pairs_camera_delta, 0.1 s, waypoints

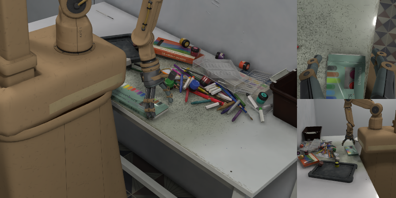R 39 23 1491, 25 92 29, -56 38 -73, 101, tips 0 -58 122, 10 57 124, -10 58 124. Camera 876, 8 -83 -55

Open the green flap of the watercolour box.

position x=+1 y=+6 z=+2 rotation rx=-0.4 ry=-0.2 rz=-1.0 grip=-3 thumb thumb_x=+0 thumb_y=+0 thumb_z=+0 index index_x=+0 index_y=+0 index_z=+0 middle middle_x=+0 middle_y=+0 middle_z=+0
